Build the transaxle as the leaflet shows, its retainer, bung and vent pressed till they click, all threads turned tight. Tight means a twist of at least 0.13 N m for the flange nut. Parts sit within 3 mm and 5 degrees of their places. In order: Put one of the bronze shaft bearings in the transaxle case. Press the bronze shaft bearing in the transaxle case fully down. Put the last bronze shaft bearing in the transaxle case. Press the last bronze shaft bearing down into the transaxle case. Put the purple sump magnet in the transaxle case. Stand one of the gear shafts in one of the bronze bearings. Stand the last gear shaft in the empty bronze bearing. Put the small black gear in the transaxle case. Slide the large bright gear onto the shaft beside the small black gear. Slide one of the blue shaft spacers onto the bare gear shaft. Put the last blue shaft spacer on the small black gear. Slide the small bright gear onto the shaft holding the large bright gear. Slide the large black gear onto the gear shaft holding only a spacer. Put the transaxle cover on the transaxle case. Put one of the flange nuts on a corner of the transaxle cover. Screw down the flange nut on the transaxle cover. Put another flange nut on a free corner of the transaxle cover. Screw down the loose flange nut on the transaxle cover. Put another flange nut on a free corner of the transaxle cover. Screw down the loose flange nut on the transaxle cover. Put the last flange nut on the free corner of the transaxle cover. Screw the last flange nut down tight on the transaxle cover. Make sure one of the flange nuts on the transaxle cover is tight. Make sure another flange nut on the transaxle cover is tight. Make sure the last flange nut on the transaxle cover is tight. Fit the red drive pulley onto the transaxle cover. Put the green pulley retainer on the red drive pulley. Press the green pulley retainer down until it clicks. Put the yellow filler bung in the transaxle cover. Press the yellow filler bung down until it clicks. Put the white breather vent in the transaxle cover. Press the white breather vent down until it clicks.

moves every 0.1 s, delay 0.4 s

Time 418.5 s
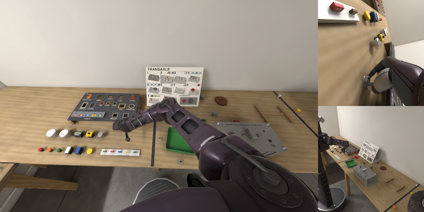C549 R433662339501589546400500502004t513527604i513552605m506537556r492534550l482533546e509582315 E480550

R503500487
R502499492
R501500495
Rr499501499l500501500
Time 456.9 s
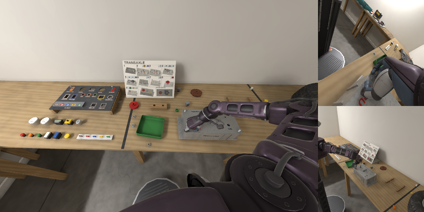C549 R544641322500600500402500479012t517522590i515557591m505536562r492533555l482533550e599557290 E480550

R504500508i499497500
R496501506
R486501503i500496499
R487501502
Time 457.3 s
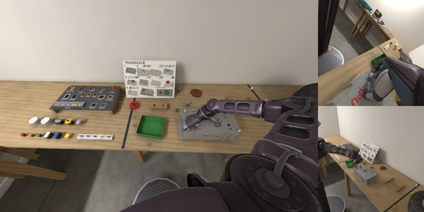C549 R543641326500600500402500479014t514521590i514560592m505536562r492533555l482533550e598558292 E480550

Ri500500499
Ri500501500
R499499499
hold
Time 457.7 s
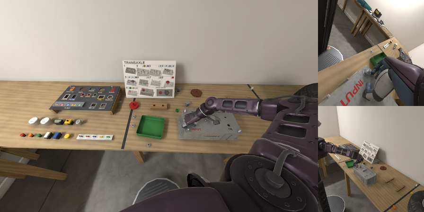C549 R541641329500600500402500479013t514521590i514557592m505536562r492533555l482533550e596559294 E480550

hold
hold
hold
R499493499t500496500i500504500
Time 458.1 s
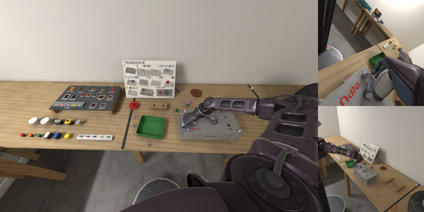C549 R540641329500600500402500480013t514521590i514557591m505536562r492533555l482533550e596559295 E480550

R499485499
R500481499
R500481499
R499484500
R499488500
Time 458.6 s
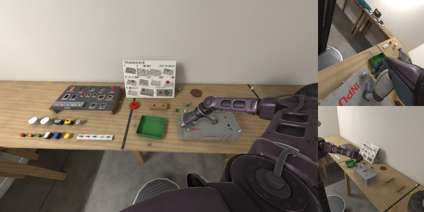C549 R539639329500600500402500479016t514519590i514559591m505536562r492533555l482533550e596558294 E480550

R499494499
hold
hold
hold
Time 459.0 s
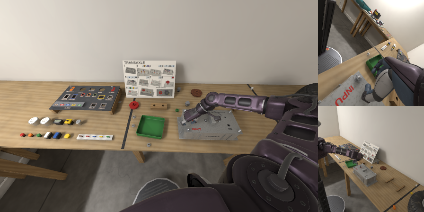C549 R540632329500600500402500480019t514517590i514561591m505536562r492533555l482533550e598556292 E480550

R487501504500504500500i499501500
R474504509500508500500
R461507515500512500500e483503523
R452508518500515500500
R447508520500517500500
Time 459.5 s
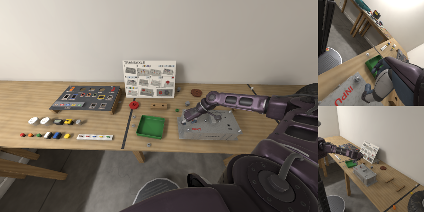C549 R539631329500600500402500480019t514517590i514561591m505536562r492533555l482533550e598556291 E480550

R447509519501517500500
R446509519501518500500
R447509519501518500500e457499532
R446509520501518500500e454501529
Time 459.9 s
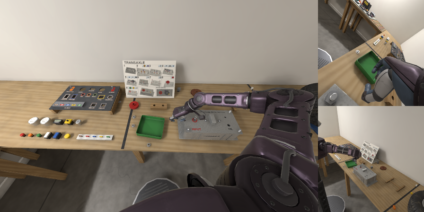C549 R522634335500600499400500499019t514517590i514562591m505536562r492533555l482533550e591557300 E480550

R446509520501517500500
R445509520500518501500
R446509520500518500500
R447509520501518500500
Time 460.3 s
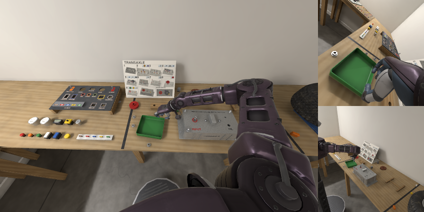C549 R500638344500600500403500524019t514517590i514562591m505536562r492533555l482533550e575558314 E480550

R447509520501518500500
R451509518501517500500
R455509516501515500500
R463509514501513500500
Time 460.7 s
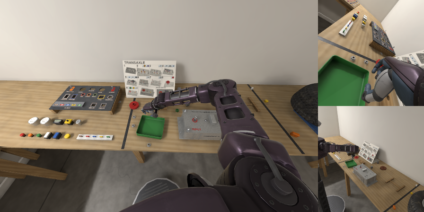C549 R477642352500600499412501548019t514517590i514562591m505536562r492533555l482533550e556565322 E480550

R472509511501510500500
R484509506501506500500
R493510502501503499500
R498507500
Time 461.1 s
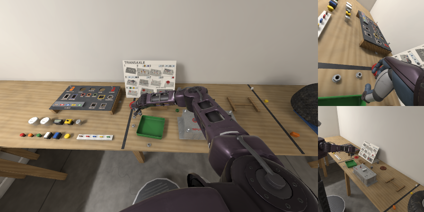C549 R457646360500600499425500566019t514517590i514562591m505536562r492533555l482533550e535574323 E480550

R499504499
R500502499
hold
hold
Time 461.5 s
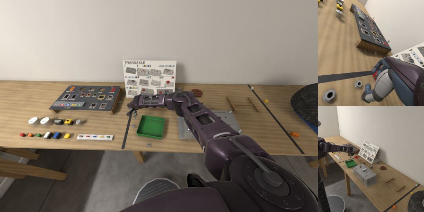C549 R451650363500600500431500572019t514517590i514562591m505536562r492533555l482533550e523578320 E480550

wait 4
R499503499500497500500
R499506499500493500500e496498500
R499509499500489500500
R499509500500486500500
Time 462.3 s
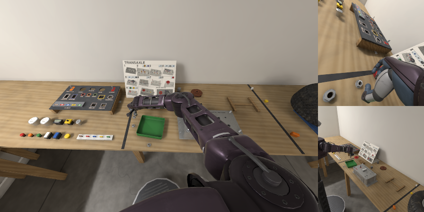C549 R451651363500600500431500572019t514517590i514562591m505536562r492533555l482533550e523579320 E480550

R499511499500486500500
R500511499500486500500
R500513500501488500500
R499516499501491500500
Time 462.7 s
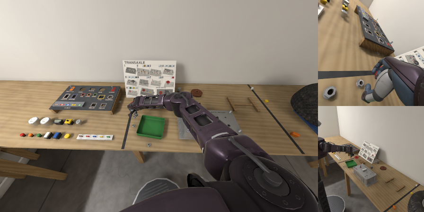C549 R451653363501600500424500565019t514517590i514562591m505536562r492533555l482533550e521578320 E480550

R499516499
R499513499
R499509499
R500506498500500500500
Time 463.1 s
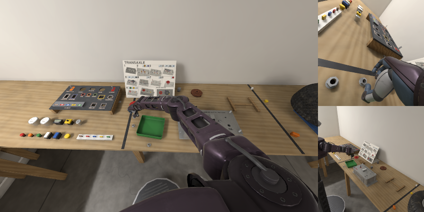C549 R451658363500600500413500549019t514517590i514562591m505536562r492533555l482533550e518583317 E480550

hold
R500500499
hold
hold
